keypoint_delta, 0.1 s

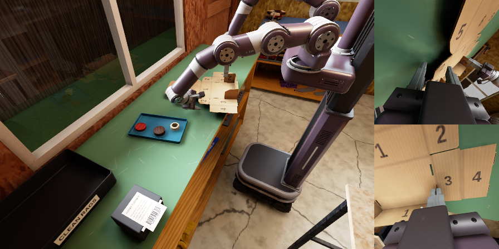R 226 593 1092, -2 99 -13, 16 13 98, 2. L 37 603 815, 49 66 57, 12 -70 70, 50. Base. Camera 648, -3 68 73, 100 4 0

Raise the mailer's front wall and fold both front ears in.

R500501500499499495501501504 L503501506 B500500500
